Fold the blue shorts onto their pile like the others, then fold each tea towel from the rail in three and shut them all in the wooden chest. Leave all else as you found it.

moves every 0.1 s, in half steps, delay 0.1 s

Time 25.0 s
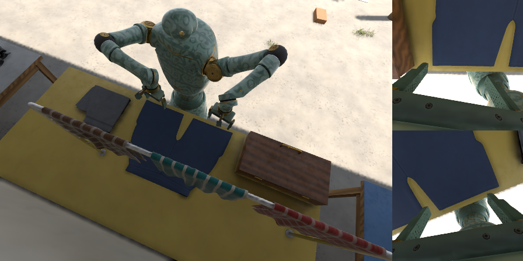C566 R457721388500600500417500556110e401661432 L546716358500600500417500556110e598641404

hold
B500501503
B502504512
B504507525
R504500498 B505511538
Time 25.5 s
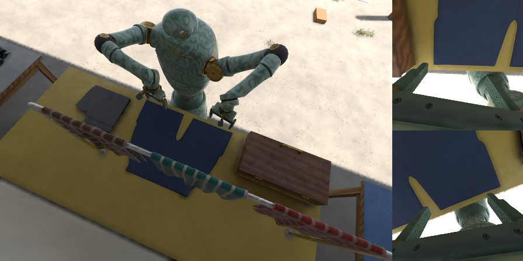C566 R459721386500600500416500555110e402661430 L549715358500600500416500554110e600641405

L502500499 B506514549
B508517558
R501498502 B509520567
B510522574
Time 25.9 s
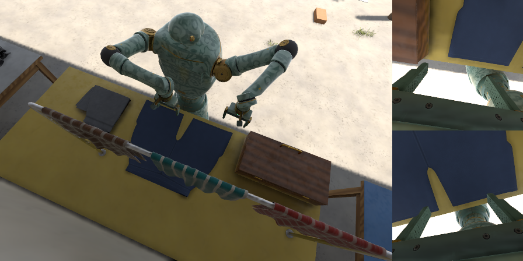C566 R478721375500600500409500541110e412661412 L570715360500600500409500541110e612640413

B510523578
B510523580
B510524580
B510523579
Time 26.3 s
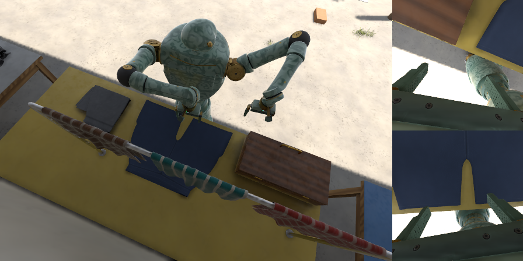C566 R508721362500600500402500520110e435661385 L601716369500600500402500520110e630641429

B509522574
B509520568
B508518559
B507515550
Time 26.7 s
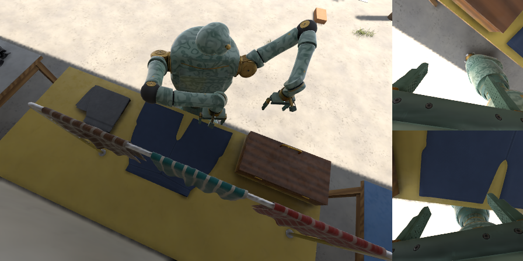C566 R538721358500600500400500499110e463661364 L628716384500600500400500499110e644641449

B505511539
B504508527
B502504514
hold
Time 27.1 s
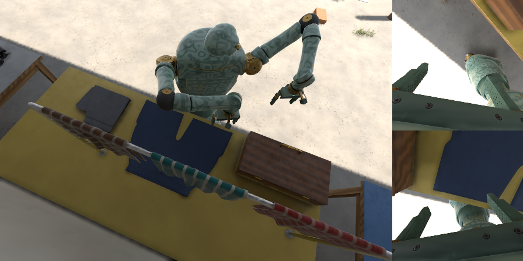C566 R552721358500600500401500489110e481661355 L639716393500600500401500489110e649641461

hold
hold
L501500502
hold
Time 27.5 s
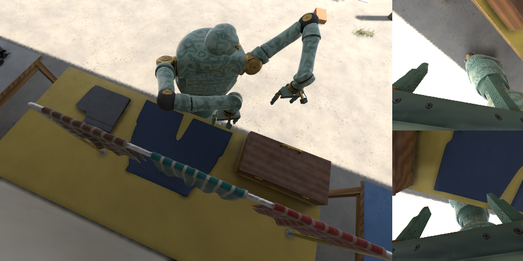C566 R553721358500600500401500489110e482661354 L640716393500600500401500488110e650640462

hold
R497500499
R492500488497502499500
R487502475496504500494
